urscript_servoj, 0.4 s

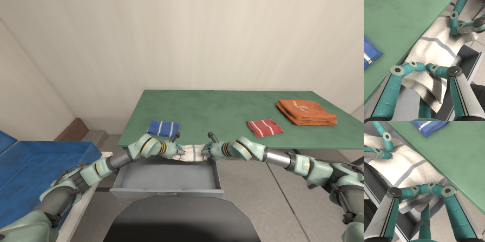R joints 52 50 -75 119 -151 59 -49, 491 -123 890, 45 46 -77, 35 -88 -32, 6, tips 0 -11 143, 7 -6 139, -10 8 145. L joints 42 31 -60 114 -157 75 -68, 493 13 890, 38 -56 -74, -50 -80 34, 8, tips 0 12 144, 11 -2 143, -12 -6 144. Torso joints 421. Base. Head 0 42. Camera 109 7 1463, 74 0 -67, 0 -100 0
servoj([0.9033, 0.8802, -1.3093, 2.0825, -2.6306, 1.0363, -0.8622]) # right
rq_move(245) # right
set_thumb([0.000, -0.011, 0.143]) # right
set_index([0.007, -0.006, 0.139]) # right
set_middle([-0.010, 0.008, 0.145]) # right
servoj([0.7302, 0.5398, -1.0527, 1.9866, -2.7398, 1.3008, -1.1884]) # left
rq_move(241) # left
set_thumb([0.000, 0.012, 0.144]) # left
set_index([0.011, -0.002, 0.143]) # left
set_middle([-0.012, -0.006, 0.144]) # left
set_torso([0.421])
set_base([0.000, 0.000, 0.0000])
set_head([0.0018, 0.7331])

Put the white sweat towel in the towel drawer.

servoj([0.9039, 0.8852, -1.3094, 2.0809, -2.6254, 1.0329, -0.8674]) # right
rq_move(206) # right
set_thumb([0.000, 0.014, 0.126]) # right
set_index([-0.021, -0.012, 0.117]) # right
set_middle([0.023, -0.014, 0.113]) # right
servoj([0.7348, 0.5383, -1.0560, 1.9872, -2.7439, 1.3083, -1.1879]) # left
rq_move(207) # left
set_thumb([0.000, -0.014, 0.126]) # left
set_index([-0.021, 0.012, 0.116]) # left
set_middle([0.022, 0.013, 0.114]) # left
set_base([0.000, 0.017, 0.0002])
